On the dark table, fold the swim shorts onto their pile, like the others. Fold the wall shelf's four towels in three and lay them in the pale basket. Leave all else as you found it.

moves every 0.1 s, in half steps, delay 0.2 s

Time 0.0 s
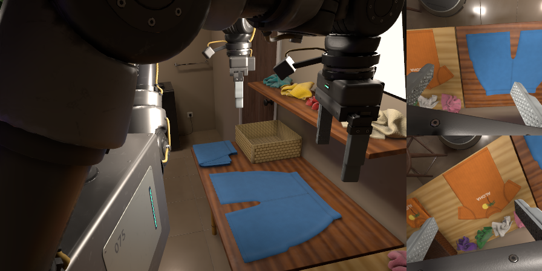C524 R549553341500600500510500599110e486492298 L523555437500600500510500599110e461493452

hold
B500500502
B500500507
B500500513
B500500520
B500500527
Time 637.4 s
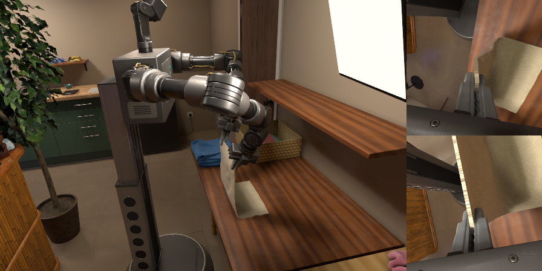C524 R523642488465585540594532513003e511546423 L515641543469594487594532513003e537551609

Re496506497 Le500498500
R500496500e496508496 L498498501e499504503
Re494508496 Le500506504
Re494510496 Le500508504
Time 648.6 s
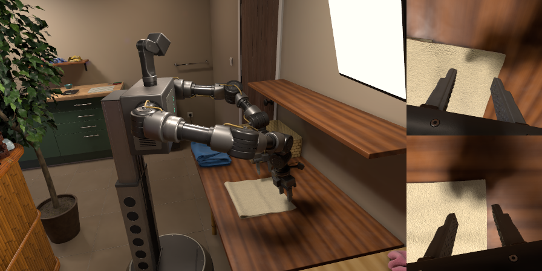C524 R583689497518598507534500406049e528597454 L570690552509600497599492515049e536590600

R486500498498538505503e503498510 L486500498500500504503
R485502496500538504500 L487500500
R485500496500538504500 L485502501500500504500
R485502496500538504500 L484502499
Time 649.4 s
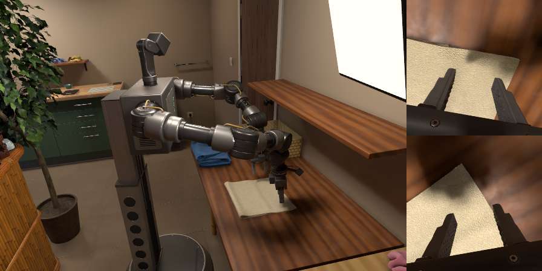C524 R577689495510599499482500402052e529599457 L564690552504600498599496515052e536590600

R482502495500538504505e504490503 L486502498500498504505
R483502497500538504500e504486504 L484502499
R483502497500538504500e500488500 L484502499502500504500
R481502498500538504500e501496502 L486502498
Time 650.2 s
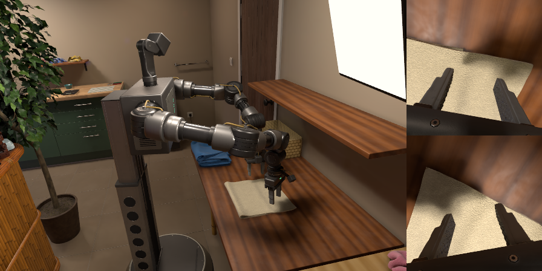C524 R570690494503600496434499425058e529598457 L558691551499600499599501515058e536591600

R481504498501536506505e499490498 L484502499500500504505
R480502496502538504500e497496490 L485502501
R480504496500538504500e496504491 L486504498502500504500
R480504496500538504500e495502489 L486504498
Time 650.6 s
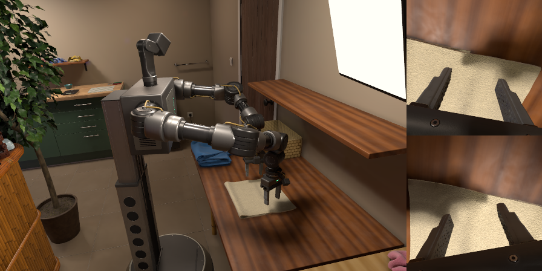C524 R566691494499600496417497444063e529597457 L555691551497600499599503515063e536592600

R479504499500538504503e500494496 L486504498502500504503
R479504499500538504500e496488491 L485502501500500504500
R482504500502536504500e498488492 L484502499
R487504497501524502500
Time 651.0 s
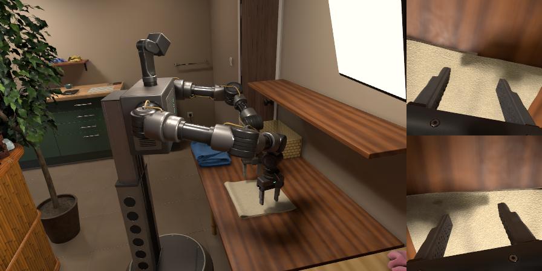C524 R562692493495600497405495468066e528597455 L553692550495600500599505515066e536593600

R495502498
L500500500
hold
hold
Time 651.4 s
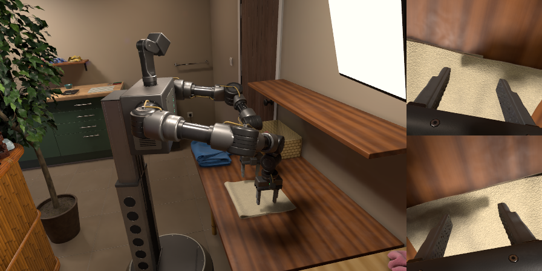C524 R560693493494600499401494485066e528595454 L551692550493600500599507515066e536593600

R500514500 L500514500
R500530500 L500530500
R500540500 L499540498e496522487
R503538501 L500540500500498500500
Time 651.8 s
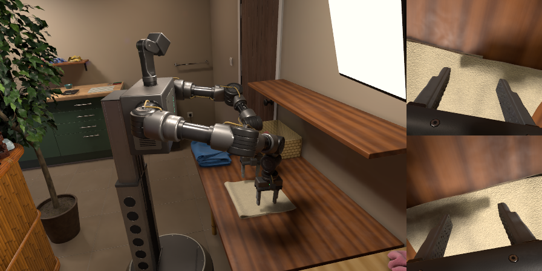C524 R560694493493600499401493485066e528596454 L551694550493600499599507515066e536594600

R501538502500498500500 L500538500
R500536500 L498536501
R500524500 L500522500
hold
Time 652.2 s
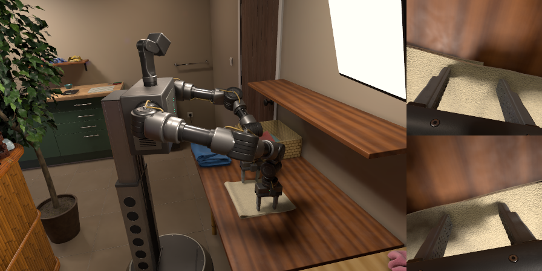C524 R560702493493600499402493484066e528601456 L551702550493600500598507516066e535599598

hold
hold
hold
R497506499501500502492 L496506500501500502492
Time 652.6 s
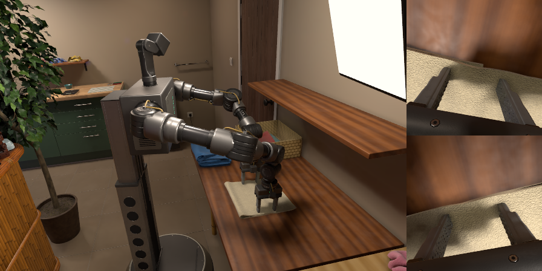C524 R560704493494600499402494484066e528603457 L551703550494600499599506516066e535600597

R495506498501500502490 L493506499501500502490
R492506497499500503490 L490506498499500503490
R489506496499500503490 L490506498499500503490
R489506496 L490506498
R489506496500500500493 L488506499501500502490
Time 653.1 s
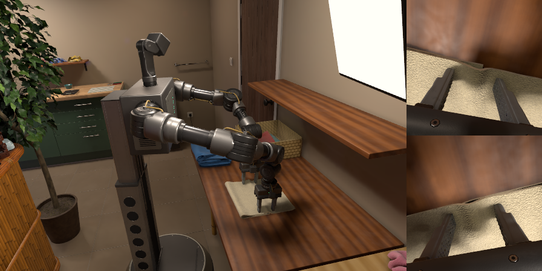C524 R560704493494600499401494484056e528603456 L550703550494600500598506516056e535600597

R489506496 L490506498501500502493
R492506497499500503494 L490506498501500502490
R490506498499500503500 L491506500
R492506497500500500493 L491506500498500501492
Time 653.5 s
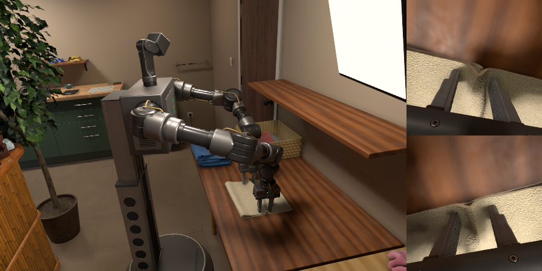C524 R558704492494600499401494484040e527603455 L548703550493600500598507516041e535601598

R490506498500500500500 L490506498
R492506497500500500493 L490506498501500502493
R489508496 L490506498
R492508497500500500493 L493506499500500500493
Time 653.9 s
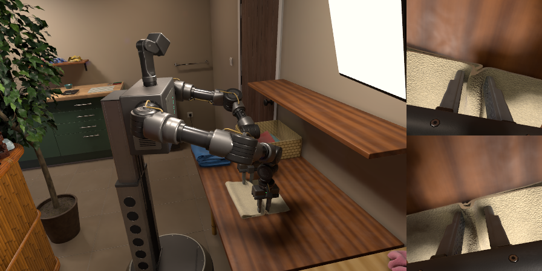C524 R556703492494600499402494484029e527603454 L547704549493600499598507516028e535601598

R491508495 L491506500
R491508495498500501491 L491508500500500500490
R489508496499500503491 L490508498501500502490
R489510496501500502492 L490508498
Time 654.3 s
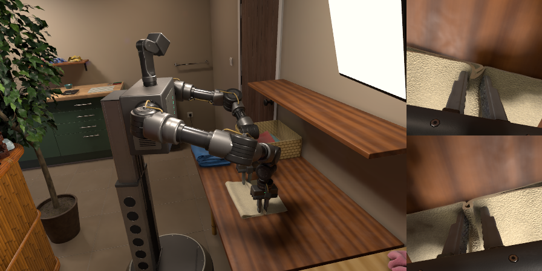C524 R555703492494600499402494484019e526603453 L546703549494600499598506516019e535601599

R489510496 L488508499
R489510496500500500493 L488508499500500500492
R492510497498500501493
R494510496498500501493 L496508500501500502493
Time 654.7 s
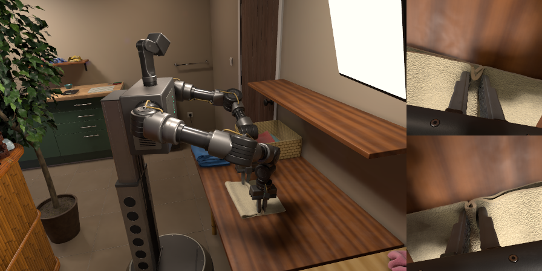C524 R554703492494600499402494484013e526603451 L544703549493600500598507516015e535601599

L497508499499502503493
L497510499499502503493
L497508499500500500500
hold
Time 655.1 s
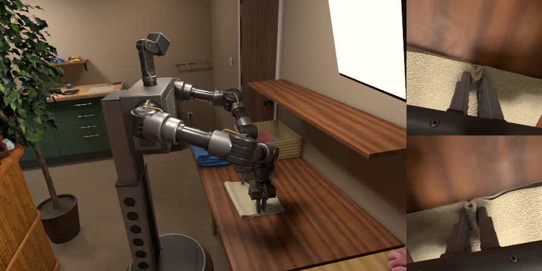C524 R553703492494600499402494484013e526603451 L543703549493600500598507516014e535601599

hold
hold
R496496497500500500500 L498494501500500500500
R496482497501500497500 L498482501501500497500
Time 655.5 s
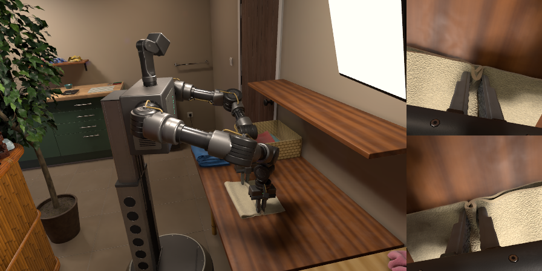C524 R553703492494600499401494484013e526603451 L543703549494600500598506516013e535601599

R499472498502500495494 L500470500501500493494
R501466497501500493495e499472485 L500464500501500493494
R502464499501500493495 L500462500501500493495
R500464500501500493495 L500466500502500495495
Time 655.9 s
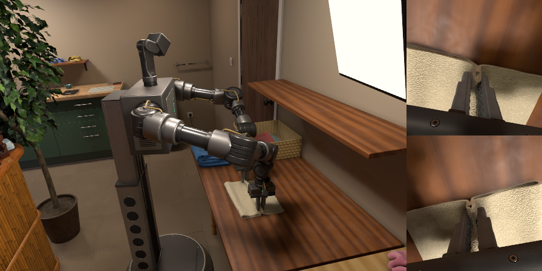C524 R553699492496600500401496484010e525601449 L543699549496600500599503516011e535599600

R500478500500500496495 L500480500
hold
hold
R500500500 L500500500
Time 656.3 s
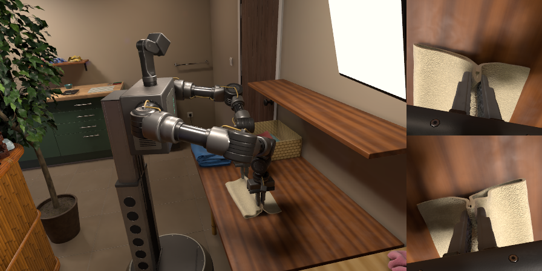C524 R553694491500600500401500484009e525596446 L543694549499600501599500516010e536594600

Le500494500
hold
hold
hold
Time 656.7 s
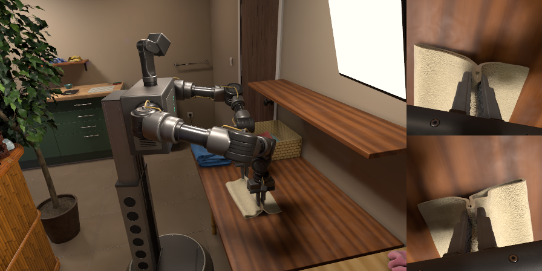C524 R553694491500600500401500484009e525596446 L543694549499600501599500516010e536594600

hold
R503480505501500497500 L504480507500502496500
R505460511501500493500 L508460512500502491500
R507448514502502490500 L510448515502502490500
R507448514501502488500 L508448516502500490500
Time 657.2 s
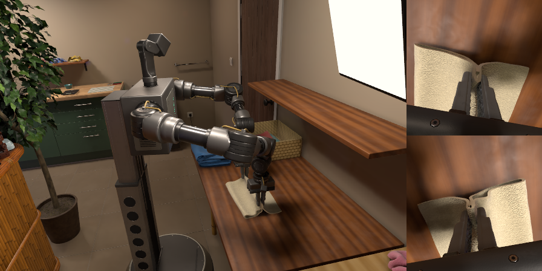C524 R553693492501600500401501484009e525596445 L544693549500600501599500516010e536592601

R507450514502500490500 L510448515502500490500
R509450513502500490500 L509450513502500490500
R509450513502502490500 L509450513502502490500e499456507
R507448514501502488500 L510450515502502490500e498450510
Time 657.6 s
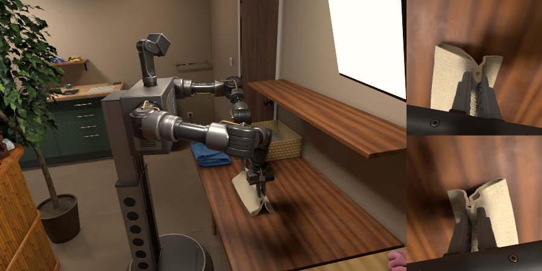C524 R554682494508600501402508484009e525590444 L546682552508600501598492515010e537584604

R507448514501500488500 L510450515502502490500e497456508
R507448514502500490500e500452504 L509450513503500492500
R509448513502502490500e500444504 L509448513502500490500
R506452513502502490500e499448507 L509452513502500490500
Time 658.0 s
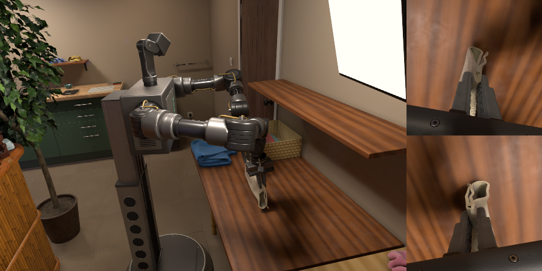C524 R556672497515599502402515485009e524584443 L548672555515599502598485514010e537575607

R504468509e498474501 L504468509
Re499490503 L502488504
hold
hold
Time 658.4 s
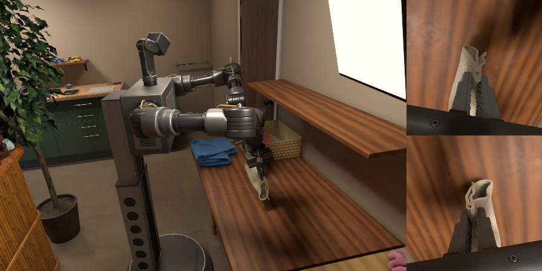C524 R557663500520598503403521486009e524575444 L549663557520598503597480514010e536568609

hold
hold
hold
hold
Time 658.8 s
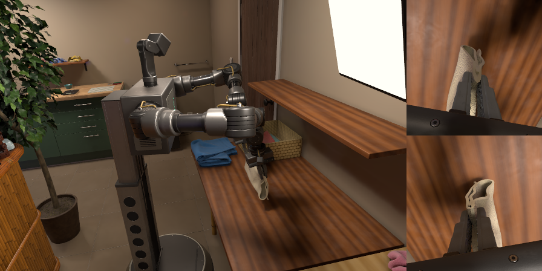C524 R558663499520598503403520486009e524574445 L550663557520598503597480514010e536568609

R500500500
hold
hold
R495482518500504491500 L504482518500506491500
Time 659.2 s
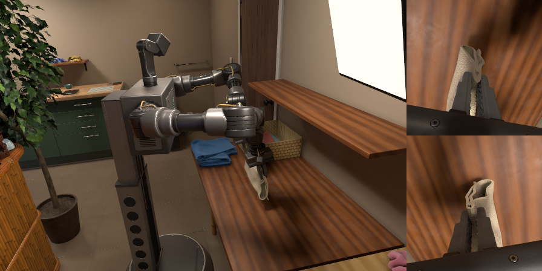C524 R558663500520598503403520486009e524574445 L549663557520598503597480514010e536568609

R493464535501508484500e509468527 L511464537501510484500e492456529
R490452547501510479500e510448542 L512452547501512479500e486434536
R491450549499512480500e510444551 L511452550500510482500e486440538
R490452547499512480500e508438561 L512452547500512482500e486452545
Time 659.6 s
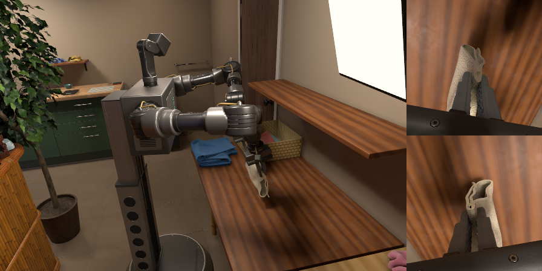C524 R557660502525597503404525489009e525571447 L551660560525597503596474511010e535565612

R491454545501512479500e506436566 L516452546500512482500
R493454544501512479500e502436572 L516454546502512481500
R491452545501512479500e497432580 L513454545501510479500
R491452545499512480500e494436583 L513452545501510479500
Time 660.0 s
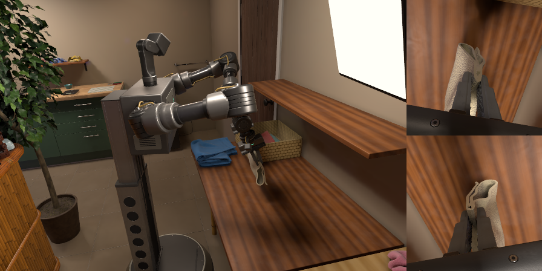C524 R555651512538592500408538496009e527559458 L553650570538593500593462503010e532554620

R489452546499512480500e487432591 L513452545501512479500
R489452546500512482500e479432593 L513454545502512481500
R491454540500512482500e476442588 L514456542500510482500
R495470525501508488500e485468555 L509470527501506488500
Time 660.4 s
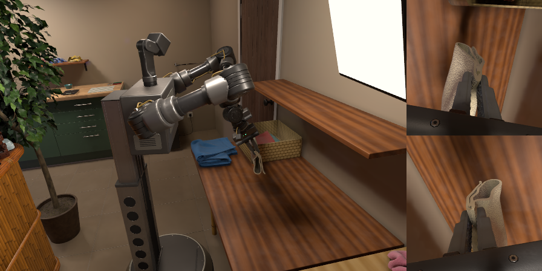C524 R553641521550586497414550504009e525546474 L556641578550587497587450496010e529548630

R498488510 L504486512
L502498499
hold
hold
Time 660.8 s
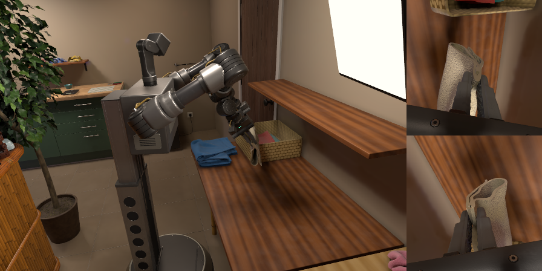C524 R552635527557582494418557509009e522539486 L558635585557582495582443492010e526545638

R498500501499500498500
hold
L497500504
hold
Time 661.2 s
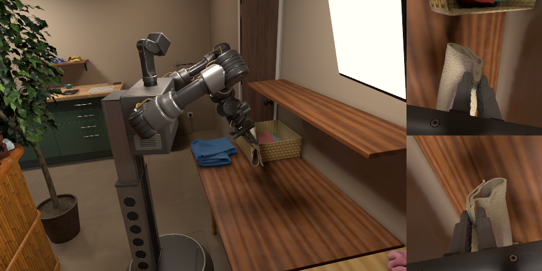C524 R552635526557582494418557509009e522539486 L558635584557582495582443492010e526545638

hold
hold
hold
hold
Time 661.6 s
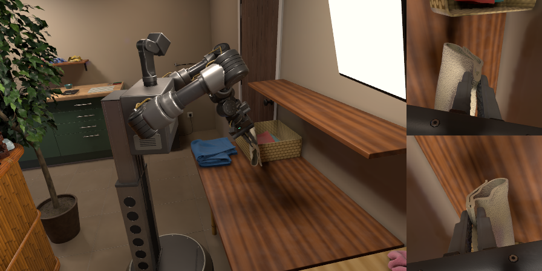C524 R552635526557582494418557508009e522539486 L558635584557582495582443492010e526545638

R500498500 B500500501
B503500508
B508500520
R502500504 L502500504 B513500535
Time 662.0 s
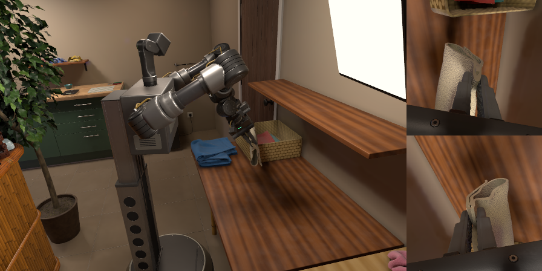C524 R552635527557582494418557508009e522539486 L558635585557582495582443492010e526545638

L504502507 B517501548
B521501560
B524501566
R499500503 L499500503 B526502570
